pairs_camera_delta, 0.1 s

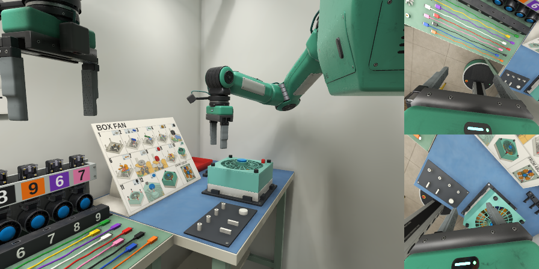R 53 28 811, -1 99 12, -35 -12 93, 70. L -205 -36 357, -1 99 13, 30 -12 95, 110. Base. Camera 336, 1 -99 -13

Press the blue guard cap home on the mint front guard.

R: position x=-2 y=+1 z=-3 rotation rx=-0.1 ry=+0.0 rz=+0.0 | L: position x=+0 y=+0 z=+0 | base forward=+0 left=+0 turn_left=+0.0
